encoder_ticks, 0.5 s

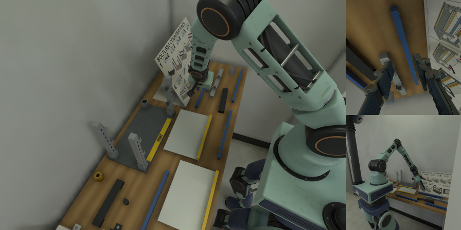R joints -10 47 -35 118 -20 9 88, 448 -277 886, 8 -49 -87, 99 15 1, 40. Torso joints 418. Base. Camera 216 395 1564, 33 -53 -79, -87 -50 -3
1938,2586,1655,3391,1823,2147,3049,40,418,0,0,2048

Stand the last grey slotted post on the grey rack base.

2075,2569,1664,3365,1793,2124,2965,40,418,0,0,2048
